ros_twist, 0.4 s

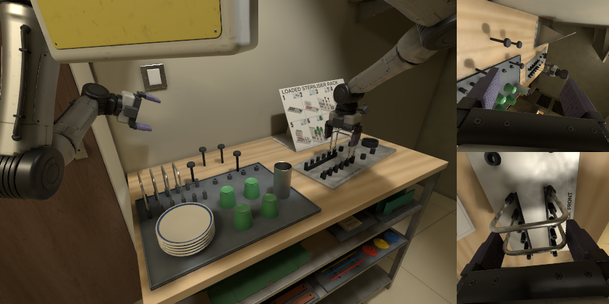R 487 -413 117, 1 -2 -100, -66 -75 0, 94. L 277 249 266, 65 -61 -45, 24 -39 89, 94. Base. Camera -374 -212 474, 86 25 -45, 25 -97 -6

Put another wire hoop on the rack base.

right_twist: {linear: {x: -0.035, y: 0.064, z: 0.147}, angular: {x: 0.01, y: 0.00, z: -0.01}}
right_gripper: {position: 0.094}
left_twist: {linear: {x: 0.000, y: 0.000, z: 0.000}, angular: {x: 0.00, y: 0.00, z: 0.00}}
left_gripper: {position: 0.094}
cmd_vel: {linear: {x: 0.000, y: 0.000}, angular: {z: 0.000}}
